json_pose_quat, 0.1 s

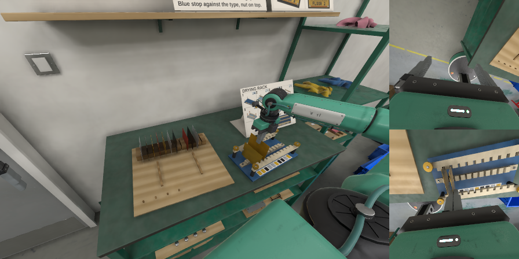R 403 -571 155, 0 0 -100, -6 -100 0, 0. L 553 287 264, 0 0 -100, 0 -100 0, 110. Base. Head -32 38. Camera 127 -47 624, 67 -41 -62, -53 -85 0
{"right": {"position": [0.403, -0.571, 0.155], "rotation": [0.001, -1.000, 0.028, -0.001], "gripper": 0.000}, "left": {"position": [0.553, 0.287, 0.264], "rotation": [0.000, -1.000, 0.000, 0.001], "gripper": 0.110}, "base": [0.000, 0.000, 0.000], "head": [-0.555, 0.667]}

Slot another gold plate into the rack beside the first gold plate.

{"right": {"position": [0.404, -0.571, 0.151]}, "left": {"rotation": [0.000, -1.000, 0.000, 0.000]}}
